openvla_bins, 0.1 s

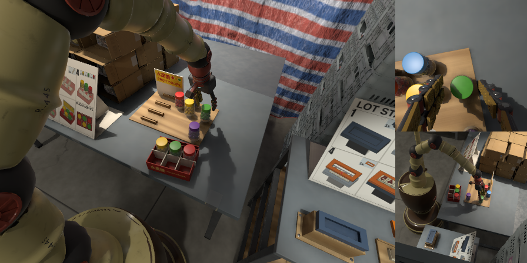R 38 -124 804, 14 41 90, 84 43 -33, 64. Base. Camera 632, 4 -65 -76

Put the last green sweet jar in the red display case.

129 131 131 128 128 128 125 128 128 128
